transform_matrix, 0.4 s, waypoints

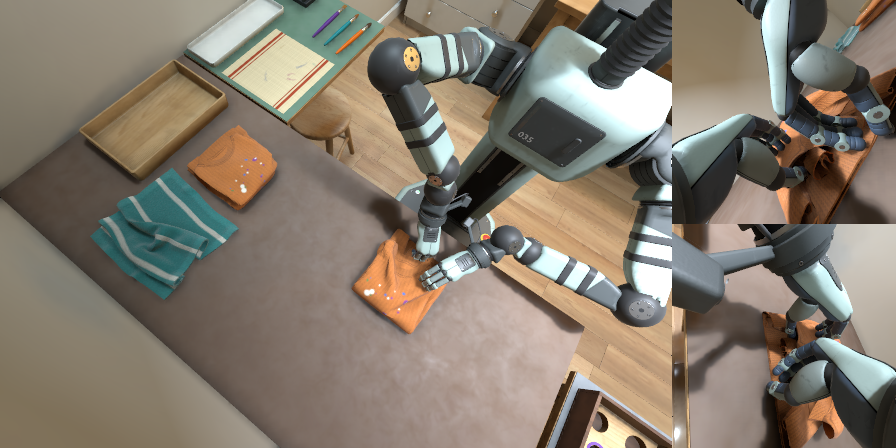R 402 -65 794, -8 -6 -99, 80 59 -10, 8, tips 13 28 104, 17 49 105, 4 49 105, -10 50 102. L 465 -11 813, 46 -22 -86, -78 35 -51, 36, tips 13 -15 104, 18 -64 105, 3 -64 105, -11 -64 102. Base. Camera 784 -131 1616, -33 -18 -93, -61 79 7
right matrix: -0.590 0.803 -0.083 0.402 0.808 0.586 -0.064 -0.065 -0.003 -0.104 -0.995 0.794; gripper: 0.008; thumb: 0.013 0.028 0.104; index: 0.017 0.049 0.105; middle: 0.004 0.049 0.105; ring: -0.010 0.050 0.102
left matrix: -0.417 -0.783 0.461 0.465 -0.909 0.354 -0.221 -0.011 0.009 -0.511 -0.859 0.813; gripper: 0.036; thumb: 0.013 -0.015 0.104; index: 0.018 -0.064 0.105; middle: 0.003 -0.064 0.105; ring: -0.011 -0.064 0.102
base: 0.000 0.000 0.000

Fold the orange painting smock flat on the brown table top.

right matrix: -0.589 0.803 -0.091 0.400 0.808 0.586 -0.067 -0.067 -0.001 -0.113 -0.994 0.791; gripper: 0.013; thumb: 0.013 0.028 0.105; index: 0.017 0.052 0.106; middle: 0.004 0.052 0.107; ring: -0.011 0.052 0.103
left matrix: -0.418 -0.783 0.461 0.467 -0.909 0.354 -0.221 -0.010 0.010 -0.511 -0.860 0.814; gripper: 0.021; thumb: 0.014 -0.030 0.102; index: 0.018 -0.056 0.104; middle: 0.004 -0.060 0.104; ring: -0.011 -0.059 0.102
